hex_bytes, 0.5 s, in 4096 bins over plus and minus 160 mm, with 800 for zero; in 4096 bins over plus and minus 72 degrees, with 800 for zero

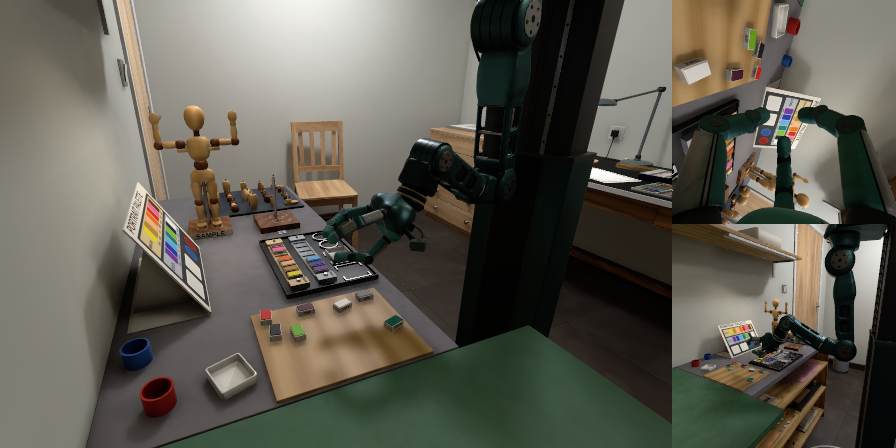R -2 277 609, -90 32 -29, -36 -93 10, 38, tips 0 -28 152, 24 14 152, -23 13 152. Base. Camera 1215, 0 37 93, 100 1 0

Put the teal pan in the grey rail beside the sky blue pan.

9B56C470E81B579B44BD7800800800800800800800800800800800800
